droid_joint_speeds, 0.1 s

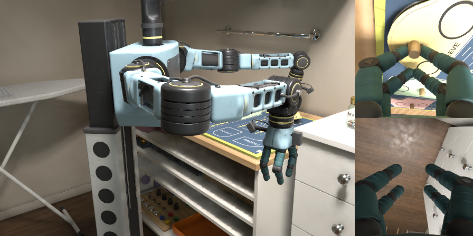R joints 94 63 -97 117 90 -86 -5, 423 -235 87, 0 0 -100, 50 86 0, 32, tips 19 -24 131, 19 24 131, -19 24 131, -19 -24 131. L joints 74 47 -66 48 66 -103 58, 528 481 59, -22 13 -97, -50 -86 0, 12, tips 19 14 130, 19 -14 131, -19 -6 128, -19 5 128. Torso joints 594. Base. Camera 319 -1070 506, -17 94 -31, 98 17 -4

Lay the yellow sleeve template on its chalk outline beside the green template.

[0.00, 0.00, 0.00, -0.01, 0.00, 0.00, -0.01, 0.71, 0.000, 0.000, 0.000, 0.000, 0.000, 0.000, 0.000, 0.000, 0.000, 0.000, 0.000, 0.000, -0.07, -0.03, 0.01, -0.06, -0.02, 0.09, -0.02, 1.00, 0.000, 0.014, 0.012, 0.000, -0.025, 0.015, 0.000, -0.013, 0.009, 0.000, 0.014, 0.010, 0.000, 0.000, 0.000, 0.00]
